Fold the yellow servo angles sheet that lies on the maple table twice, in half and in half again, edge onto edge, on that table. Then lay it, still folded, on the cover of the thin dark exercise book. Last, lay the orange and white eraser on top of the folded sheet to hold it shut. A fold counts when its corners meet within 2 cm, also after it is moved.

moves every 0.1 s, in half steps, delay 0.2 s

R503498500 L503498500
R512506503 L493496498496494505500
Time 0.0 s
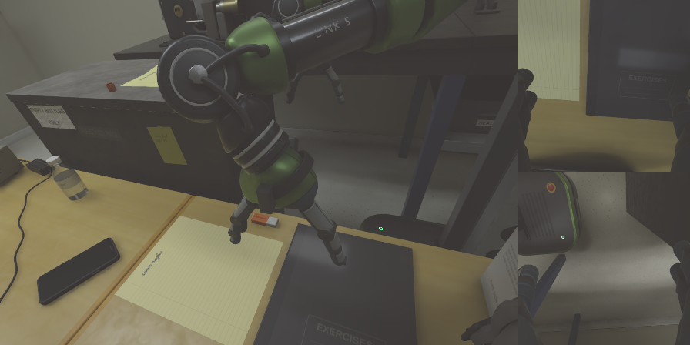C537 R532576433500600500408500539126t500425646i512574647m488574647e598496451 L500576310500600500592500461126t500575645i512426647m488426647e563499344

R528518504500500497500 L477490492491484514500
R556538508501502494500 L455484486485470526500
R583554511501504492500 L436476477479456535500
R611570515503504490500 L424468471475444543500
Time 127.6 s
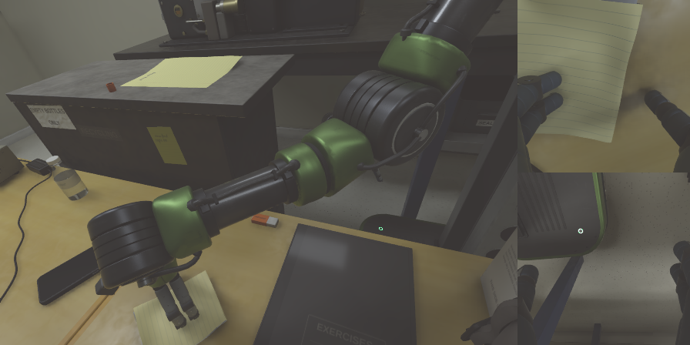C537 R572659439513599503410510543126t500425646i512574647m488574647e623561454 L449611312500600499446501584080t500549645i512452646m488452647e538543331

hold
L504502499t500497500i500503500m500503500
L505502496t500496500
L507502492500500500500i500503500m500503500
L508502491t500495500i500505500m500506500
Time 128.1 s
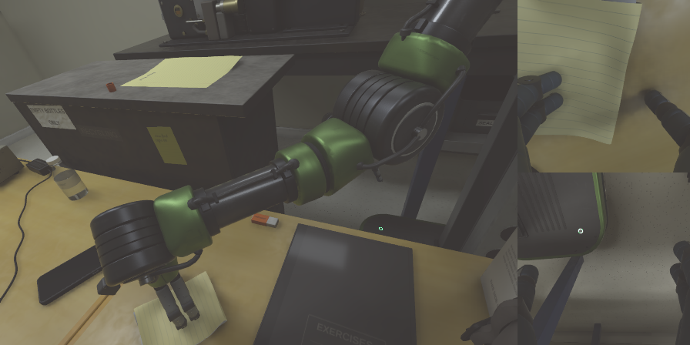C537 R572659439513599503410510543126t500425646i512574647m488574647e623561454 L450611312501600498447502585079t500549645i512453646m488453646e538543331

L508502491t500495500i500505500
L508502491t500491500i500505500m500505500
L508502491t500495500i500505500m500505500
L510502493499500498500t500495500i500505500m500505500
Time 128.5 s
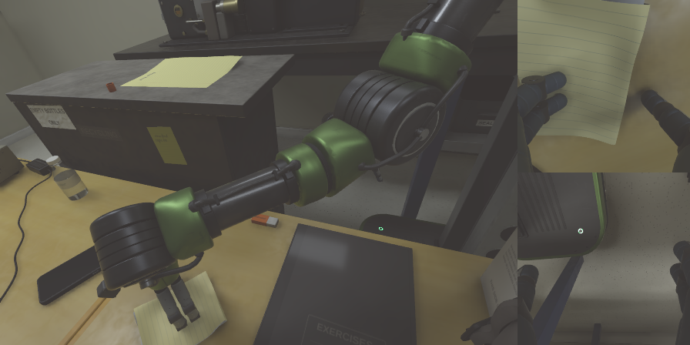C537 R572659439513599503410510543126t500425646i512574647m488574647e623561454 L450611310501600498447502585069t500544645i512458646m488458646e538543331

L510502493t500495500i500505500m500505500
L510502493t500491500i500505500m500505500
L510502493t500495500i500505500m500505500
L510502493t500492500i500505500m500505500
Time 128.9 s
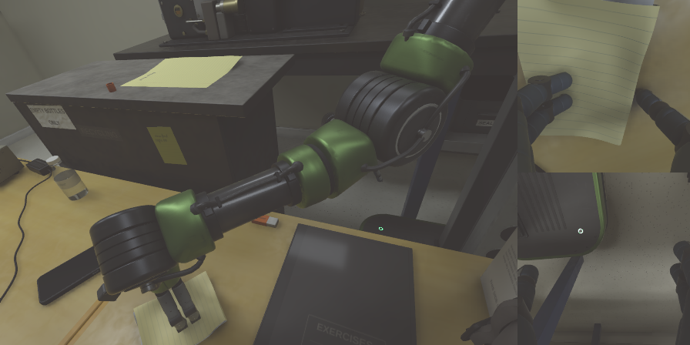C537 R572659439513599503410510543126t500425646i512574647m488574647e623561454 L451611309501600498447502584059t500540645i512463646m488463646e538543330

L508502494t500495500i500505500m500504501
L508502494497500500500t500491500i500505500m500504501
L508502494t500495500i500505500m500504500
L508504494t500495500i500505500m500505500
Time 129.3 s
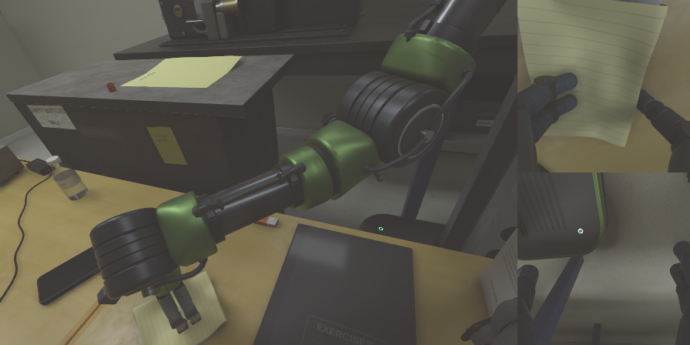C537 R572659439513599503410510543126t500425646i512574647m488574647e623561454 L452611308501600498447502584050t500534645i512468646m488468646e539543330

L506504495499500498500t500495500i500505500m500505500
Lm500505500
Li500502500m500505500
Lt500498500m500501500
